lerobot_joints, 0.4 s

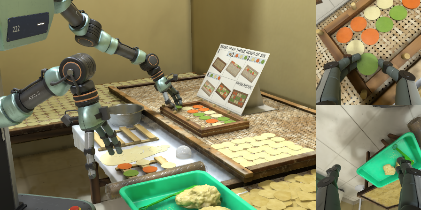R joints 3 6 117 7 -108 -87, 452 -259 229, 20 0 -98, 0 100 0, 126, tips 0 -75 146, 12 74 147, -12 74 147. L joints -5 54 47 91 -39 29, 395 706 94, 50 6 -87, -6 -99 -10, 43, tips 0 30 145, 12 -25 146, -12 -34 147. Torso joints 497. Base. Camera 885 -1208 653, -28 92 -27, 96 28 -5
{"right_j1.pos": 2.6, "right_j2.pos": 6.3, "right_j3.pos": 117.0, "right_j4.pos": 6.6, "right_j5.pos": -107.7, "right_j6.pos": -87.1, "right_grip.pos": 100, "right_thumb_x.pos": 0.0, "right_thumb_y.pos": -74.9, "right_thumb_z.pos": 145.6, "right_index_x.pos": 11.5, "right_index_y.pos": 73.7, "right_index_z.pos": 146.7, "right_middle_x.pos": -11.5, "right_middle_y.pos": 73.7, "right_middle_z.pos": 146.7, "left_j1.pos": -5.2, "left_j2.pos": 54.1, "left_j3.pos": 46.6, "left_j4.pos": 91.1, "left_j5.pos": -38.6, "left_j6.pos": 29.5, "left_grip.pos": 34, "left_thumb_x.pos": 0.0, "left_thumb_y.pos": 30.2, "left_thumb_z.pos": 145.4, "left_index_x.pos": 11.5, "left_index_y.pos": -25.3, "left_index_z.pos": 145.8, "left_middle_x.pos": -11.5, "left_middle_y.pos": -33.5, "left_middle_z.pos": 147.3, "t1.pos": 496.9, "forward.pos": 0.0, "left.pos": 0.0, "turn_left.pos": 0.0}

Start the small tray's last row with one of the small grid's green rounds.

{"right_j1.pos": 2.6, "right_j2.pos": 6.3, "right_j3.pos": 117.0, "right_j4.pos": 6.6, "right_j5.pos": -107.7, "right_j6.pos": -87.1, "right_grip.pos": 100, "right_thumb_x.pos": 0.0, "right_thumb_y.pos": -74.9, "right_thumb_z.pos": 145.6, "right_index_x.pos": 11.5, "right_index_y.pos": 73.6, "right_index_z.pos": 146.8, "right_middle_x.pos": -11.5, "right_middle_y.pos": 73.6, "right_middle_z.pos": 146.8, "left_j1.pos": -5.8, "left_j2.pos": 54.4, "left_j3.pos": 47.1, "left_j4.pos": 91.3, "left_j5.pos": -38.5, "left_j6.pos": 29.9, "left_grip.pos": 22, "left_thumb_x.pos": 0.0, "left_thumb_y.pos": 24.4, "left_thumb_z.pos": 144.4, "left_index_x.pos": 11.5, "left_index_y.pos": -26.0, "left_index_z.pos": 146.0, "left_middle_x.pos": -11.5, "left_middle_y.pos": -25.1, "left_middle_z.pos": 145.9, "t1.pos": 496.9, "forward.pos": 0.0, "left.pos": 0.0, "turn_left.pos": 0.0}
